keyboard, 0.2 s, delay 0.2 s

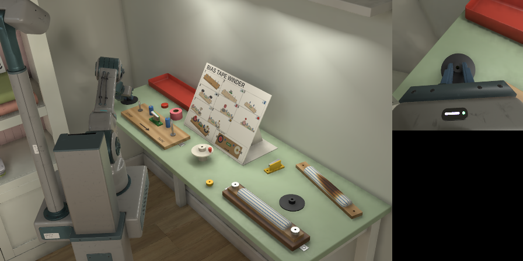R -415 1120 2163, 22 72 66, 95 -1 -30, 22. Base. Camera 1141, -3 53 85, 100 6 0

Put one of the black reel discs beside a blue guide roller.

> d2 r34 s28 e4 x9
